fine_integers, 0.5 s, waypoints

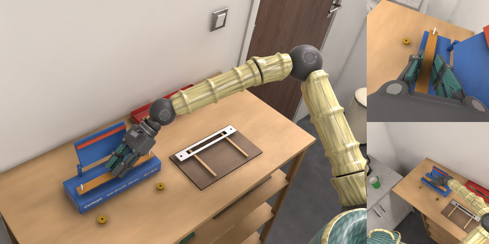R 794 70 96, 23 71 -66, 96 -29 1, 27. Base. Camera 249 663 1054, 35 -64 -68, -83 -55 9
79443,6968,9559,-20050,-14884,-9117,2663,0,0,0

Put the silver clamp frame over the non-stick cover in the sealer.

79519,7023,9404,-20086,-14839,-9129,4182,14,2,1
